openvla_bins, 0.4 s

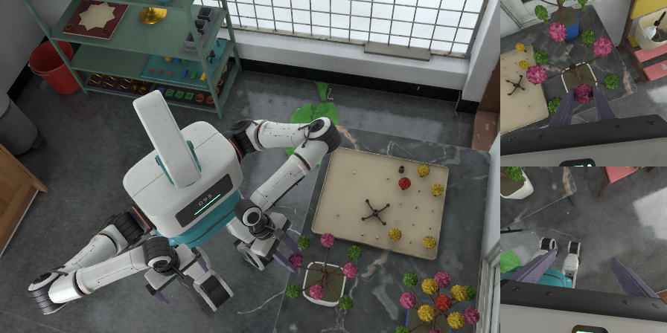R -186 334 1406, 14 50 85, -76 61 -23, 128. L 137 284 1484, 56 62 56, -50 78 -37, 39. Base. Camera 1671, -14 -50 -85

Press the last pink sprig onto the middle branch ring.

128 128 128 128 128 128 255 130 122 117 135 106 140 58 128 128 128
